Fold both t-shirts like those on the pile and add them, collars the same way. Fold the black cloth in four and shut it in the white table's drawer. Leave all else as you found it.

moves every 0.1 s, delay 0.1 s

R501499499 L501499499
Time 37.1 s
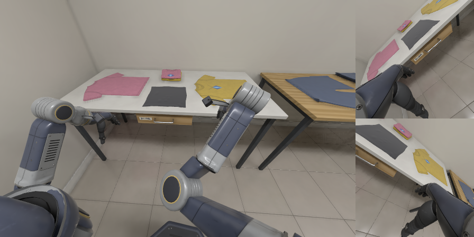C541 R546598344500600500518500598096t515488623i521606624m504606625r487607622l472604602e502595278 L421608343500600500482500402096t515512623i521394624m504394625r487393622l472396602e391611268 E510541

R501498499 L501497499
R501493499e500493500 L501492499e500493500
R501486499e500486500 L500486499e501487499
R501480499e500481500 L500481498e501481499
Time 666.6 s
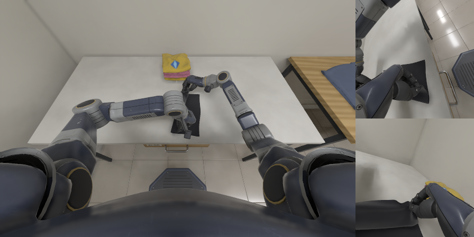C560 R507640375453588499428462559000t519545624i523552626m507544623r487547622l472549609e576615289 L502640313466594500413469462000t515457624i520447624m505448627r487452622l473451609e421596304 E500560

R477488502501499493500 L481489500499501496500
R477488502501499494500e495486516 L481489500499501496500
R477488502502499494500 L481490500499502497500
R480490502502499494500 L484491500500502497500
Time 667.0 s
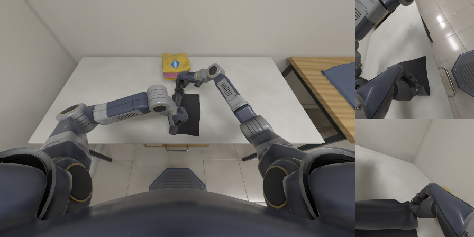C560 R497635376463593499423470556000t519545624i523552626m507544623r487547622l472549609e574609297 L493635314472596500410474465000t515458624i520447624m505448627r487452622l473451609e409597297 E500560

R491495501 L496495499
R504500500 L509500498e506498506
R511503499 L517503497e514498511
R512503499 L518504497e515500510
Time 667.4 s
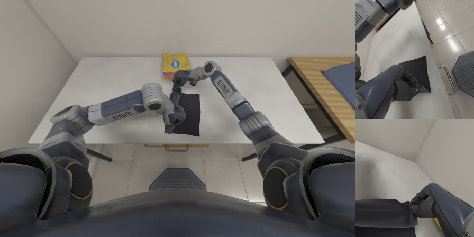C560 R496635376466594500422472556000t519545624i523552626m507544623r487547622l472549609e574608298 L494634314474597500409476465000t515457624i520447624m505448627r487452622l473451609e408596296 E500560

R511505499 L515507497
R511508499 L513510496500499500500
R511510498500500500500 L513512496500499501500
R511510498 L514513497500499501500
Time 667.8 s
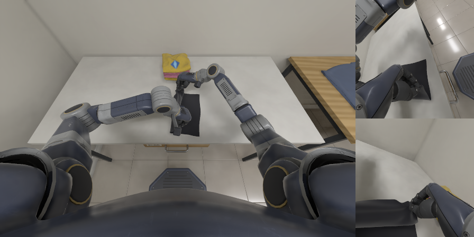C560 R501638376465594500422471556000t519545624i523552626m507544623r487547622l472549609e575609296 L500637314473596500410475465000t515457624i520447624m505448627r487452622l473451609e413597300 E500560

R512510499 L514513497
R511510499 L513512497500499501500
R511510499500500501500 L513512497
R511510499 L513513496500499501500
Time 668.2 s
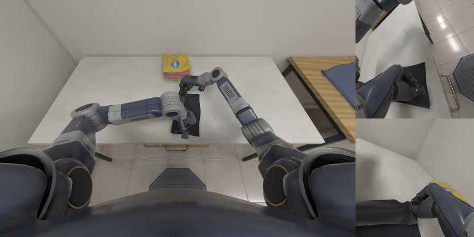C560 R506644375464593499422471556000t519545624i523552626m507544623r487547622l472549609e576612292 L506643313472596500411473464000t515457624i520447624m505448627r487452622l473451609e421599302 E500560

R511510499 L513513497
R511510499501501500500 L514512497500500501500
R511510499501501501500 L514512496
R511510499 L513513496500499501500
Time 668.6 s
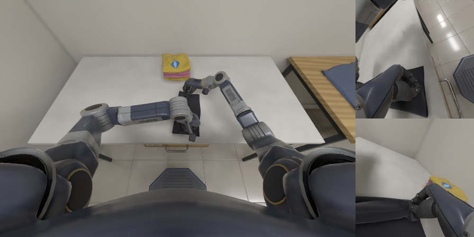C560 R511648375464593500423470556000t519545624i523552626m507544623r487547622l472549609e577614290 L511648313470595500411472463000t515457624i520447624m505448627r487452622l473451609e425601302 E500560

R511510499 L513513496e513501503
R510509499500500500500 L512512497
R506505500 L507507497
R502501500 L503503497500499500500
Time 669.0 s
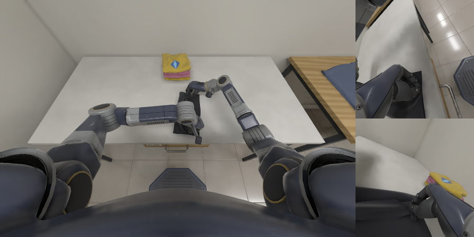C560 R515653374463593499423469556000t519545624i523552626m507544623r487547622l472549609e577615288 L516653312469595499412471463000t515457624i520447624m505448627r487453622l473451609e430602304 E500560

hold
L500501498500500500500
hold
Rt501532482i496478490 L500500498t505467482i499516493m500513493
R501498501501500497500t499521489i497487495m498501499r500505501l499504500 L501500498500500498500t503477489i500509496m500506496r500496501l499495500
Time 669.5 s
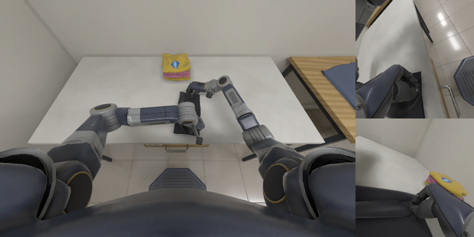C560 R515653374463593499423469556000t519545624i523552626m507544623r487547622l472549609e577615288 L517653312469595500412471462000t515457624i520447624m505448627r487453622l473451609e431602304 E500560

R502498501501500494500t497499498i499502499m498511502r500513501l499512501 L502500498500501495500t502498497i501496499m499493498r499486501l498490501
R502498501501500493500t496482501i500512499m499518502r499517500l500518500e506493505 L503500498500501494500t501514500i502488501m500487499r500484501l499482501
R502498500500500493500t497479502i500512500m499517502r501512500l501514500 L503500499500501495500t500517500i500487501m500485499r501489499l500484500
R503499499500500493500t499484501i499511499m499514501r500508499l501507499 L502500500500501495500t500517501i500490501r501492499l501490499
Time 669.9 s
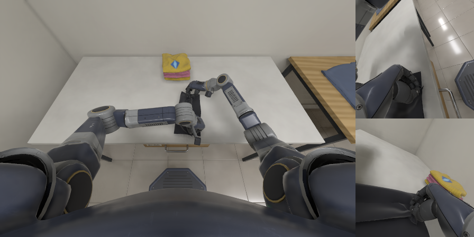C560 R517653375472596500420476556013t515533624i522562626m505559624r487563622l472566610e579613290 L518653312476597500410478464015t515467624i521437625m504437625r487438622l472435610e429604302 E500560

R502499499500500493500t500494500r500504500l501504499 L503500499500501494500t500507500i500496500m500496500l501496499
R502499498500500493500r500503500 L502500499500500494500t500501500
R502499499501500493500 L502499499500501495500i500501500
R502499499501500493500 L502499499500501495500
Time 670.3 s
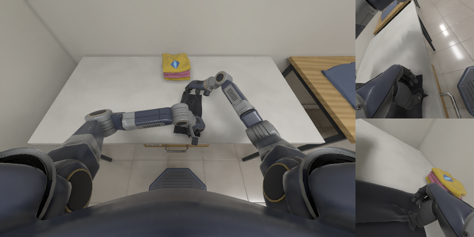C560 R519653375480598500419484556025t515527624i521567625m504567625r487567622l473569609e580612291 L519653312484599500408485464026t515474624i521433625m504433625r487433621l472431609e426606299 E500560

R503499499500500494500 L503500499500501494500
R508499499500500495500 L506500499500500495500
R513499499500500496500 L508500498
R515499499500501497500 L510500497500499498500
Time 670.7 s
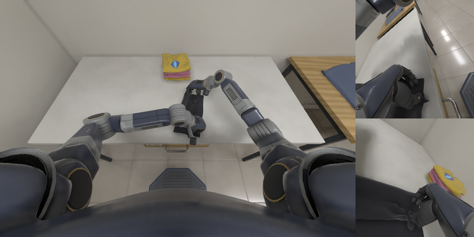C560 R522653375489599501417491556025t515527624i521567625m504567625r488567622l473570609e581610292 L522653312491600500407491465025t515473624i521433625m504433625r487433621l472431609e424608297 E500560

R516500498500501497500 L510500498501499498500
R515500498 L510500498501499498500
R515499499500501498500 L510499497500499497500
R515499499500501497500 L509499498500499497500
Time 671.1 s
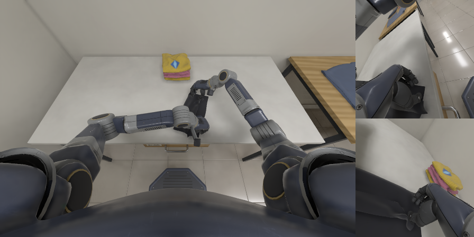C560 R529653375493600501418493557025t515527624i521567625m504567625r488567622l473570609e583610290 L527653311493600500407494464025t515473624i521433625m504433625r487433621l472431609e427609297 E500560

R515499499500501497500 L509500498500500498500
R515499499500501497500 L510500498500500498500
R515499499500501497500e507495500 L510499498500499497500e506500501
R515499499500500497500 L510499497500499497500e505500501
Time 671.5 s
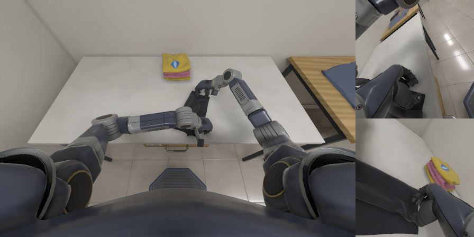C560 R536653375497600501418497558025t515527624i521567625m504567625r488567622l473570609e586609289 L531653310497600500407497463025t515473624i521433625m504433625r487433621l472431609e430610297 E500560

R514498499500501497500 L509498498501499498500
R510491498500503498500 L507491500501496499500
R507482497500506500500 L505483502500493499500
R505478497500507500500 L504478503500493499500
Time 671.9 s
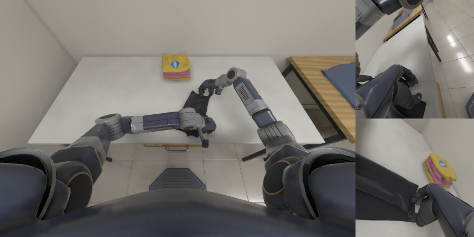C560 R541651374500600501420500561025t515527624i521567625m504567625r488567622l473570609e589608288 L535651310499600500409500459025t515473624i521433625m504433625r487433621l472431609e433610298 E500560

R505477498500507500500 L503478503500493500500
R505478498500507500500 L503478503500492500500
R504480498500506500500 L504480503500493500500
R502487498 L502487501500496500500
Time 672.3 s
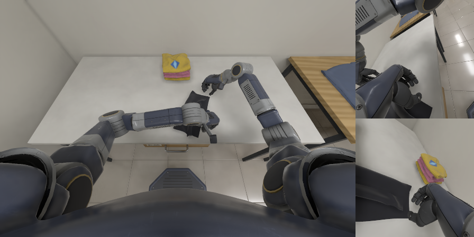C560 R544641374500600501428499569025t515527624i521567625m504567625r488567622l473570609e592607287 L537641312500600500414500449025t515473624i521433625m504433625r487433621l472431609e437608300 E500560

R500495499500501500500
R499499499 L499499499
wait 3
L499500499
R498500499 L498500499e498497502
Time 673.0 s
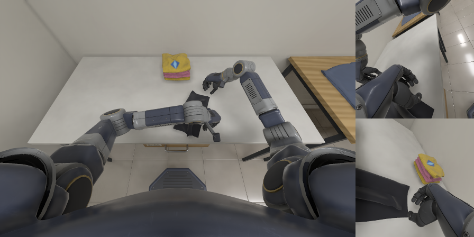C560 R544639374500600501429499570025t515527624i521567625m504567625r488567622l473570609e592606287 L537639313500600500415500447025t515473624i521433625m504433625r487433621l472431609e439607301 E500560

hold
hold
hold
R495499499500496500500t500502500r500498500l500498500 L493500500501506500500t500499500i500501500r500502500l500502500
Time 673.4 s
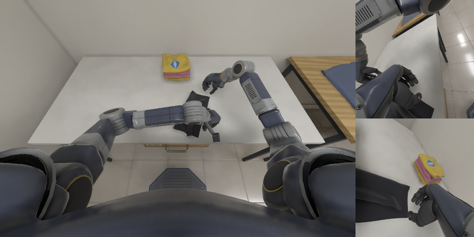C560 R544639374500600501429499570025t515527624i521567625m504567625r488567622l473570609e592606287 L537640313500600500415500447025t515473624i521433625m504433625r487433621l472431609e438606302 E500560

R492500499500493500500t501510498i500496499m500498499 L486500500501512499500t501489498i500506499m500502500
R490500499500492499500t500502500i501500500m500499500 L482500501500514499500t500498500i500501500m500501500
R490500499500492500500t500509497i500496499m500497499 L483500501500515499500t501489497i500506498m500504499
R490500499500491500500t499496501i500500501m500499501 L484500500500515499500t500504502i500498501m500501501
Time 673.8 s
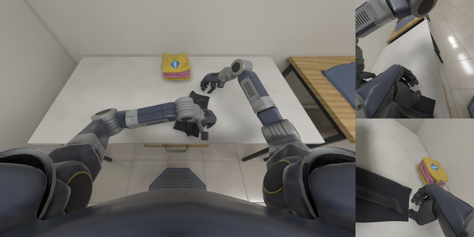C560 R541640374500600501422500563019t516532623i521565625m504566625r488565622l473568609e591605289 L532640313501600501407501462017t515468623i521437625m504434625r487435621l472433609e432606301 E500560

R491501499500491500500t500503500i500499500m500499500 L484501500500515499500t500497500i500502500m500501500
R491501499500492500500t501509498i500496499m500498499e497494508 L484501500500514499500t501491497i500505499m500503499
R491500499500492500500t500497501i500500501m500500501 L484500501500514499500t500504501i500498500m500499500
R491500499500492500500m500501501 L484500501500515499500t499507502i500496501m500499501e485493499
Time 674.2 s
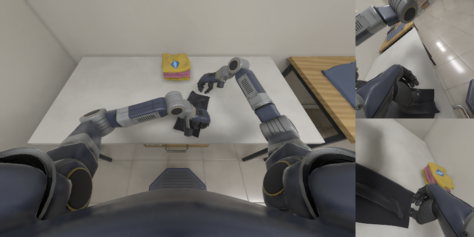C560 R537640374500600500415500552010t516538622i521562624m504564624r488565622l473568609e590604292 L525640313503600501401503484007t516461622i521441624m504437624r487435621l472433609e423605299 E500560

R490501498500492500500t499491502m500501501 L484500500500515499500m500498501e487493499
R491500499500492500500i500501500 L484501500500514499500e489496497
R491500499500491500500 L484501501500514499500
R491500499500491500500 L484500501500515499500
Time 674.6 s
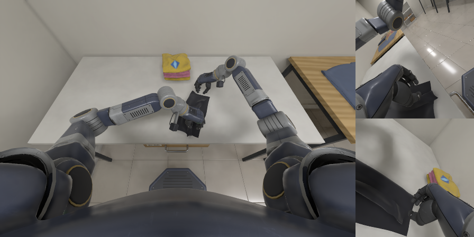C560 R533641374500600500409500541021t515529624i521565626m504565626r488565622l473568609e587602295 L518641314504600500400504506020t515471625i521435625m504435625r487435621l472433609e417603298 E500560

R491501499500492500500 L485501501500514499500
R493505499500494500500 L489505500500511499500
R495509499500496500500 L493509500500508500500
R497510499500497500500 L494511499500506500500
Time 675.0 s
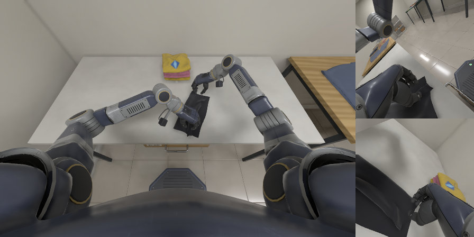C560 R530643373500600500405500530021t515529624i521565626m504565626r488565622l473568609e585601298 L513642315506600499403506525020t515471625i521435625m504435625r487435621l472433609e415602296 E500560

R497510499500497500500 L494511499500506500500
R496510499501497500500 L494511500500506500500
R496509499501498500500 L495510500500505500500
R498505499500499500500 L497506499500503500500
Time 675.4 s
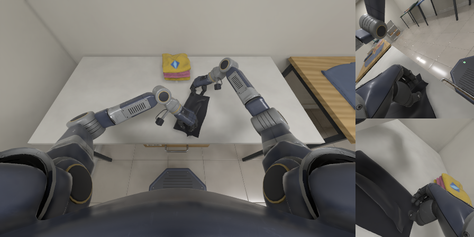C560 R529647374500600500403500526021t515529624i521565626m504565626r488565622l473568609e582602298 L510647315506600498406506533020t515471625i521435625m504435625r487435621l472433609e415604295 E500560

hold
hold
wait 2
R501503498 L499503499
R502506498 L499507499500501500500e500500501
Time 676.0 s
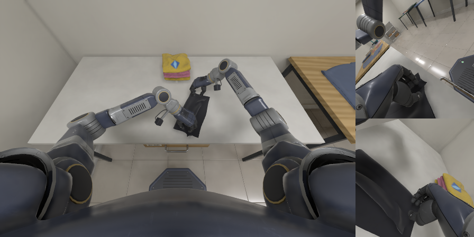C560 R528648374500600500403500526021t515529624i521565626m504565626r488565622l473568609e582602298 L510649315506600498406506535020t515471625i521435625m504435625r487435621l472433609e415605295 E500560

R503508498 L499508499
R503508498 L499507499
R503508498500499501500 L499507498
R502507498 L499507498
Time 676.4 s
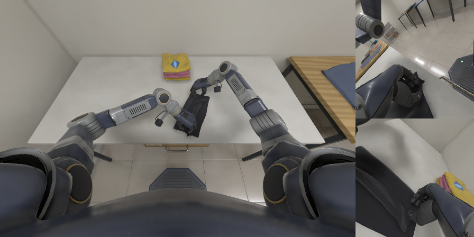C560 R530651373500600500403500526021t515529624i521565626m504565626r488565622l473568609e582603297 L509651315506600498407506536020t515471625i521435625m504435625r487435621l472433609e415605294 E500560

R501504498500500500500 L499505499
hold
hold
hold
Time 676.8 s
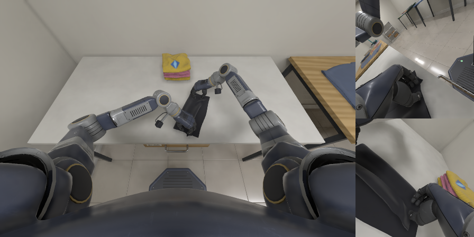C560 R530654373499600500403499525021t515529624i521565626m504565626r488565622l473568609e581604297 L509654315506600498407506536020t515471625i521435625m504435625r487435621l472433609e415606293 E500560

hold
R499500499 L500500499
L500501499
R500501499
hold
R500501499 L500501499
L500502499
